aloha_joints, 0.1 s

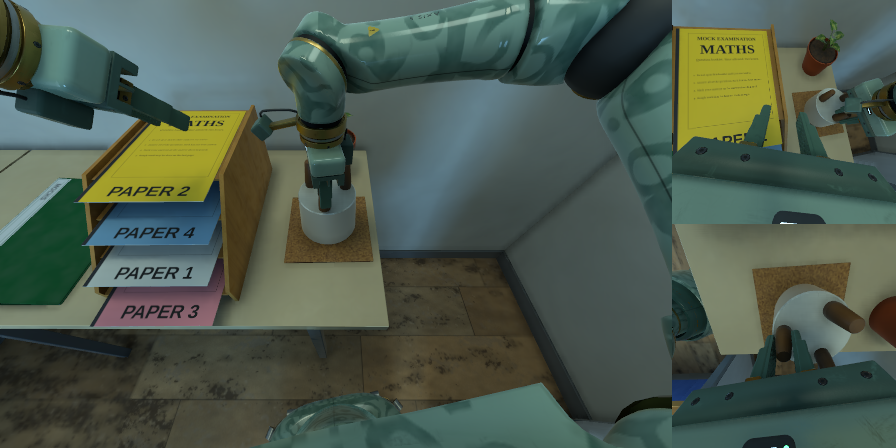R joints 124 18 -103 98 -102 96 -45, 506 -41 149, -1 2 -100, 100 2 -1, 22. L joints 136 56 -94 123 -113 80 22, 534 162 303, 56 -32 -76, -47 -88 2, 37. Torso joints 190. Base. Head -10 53. Camera 210 -13 453, 59 -10 -80, -17 -99 0
[2.380, 0.972, -1.637, 2.151, -1.966, 1.394, 0.388, 0.33, 2.160, 0.323, -1.801, 1.702, -1.783, 1.676, -0.782, 0.20, 0.190, 0.000, 0.000, 0.000, -0.169, 0.921]

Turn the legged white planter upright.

[2.320, 1.032, -1.581, 2.138, -1.869, 1.312, 0.389, 0.33, 2.242, 0.324, -1.763, 1.664, -1.722, 1.758, -0.832, 0.00, 0.190, 0.000, 0.000, 0.000, -0.169, 0.920]
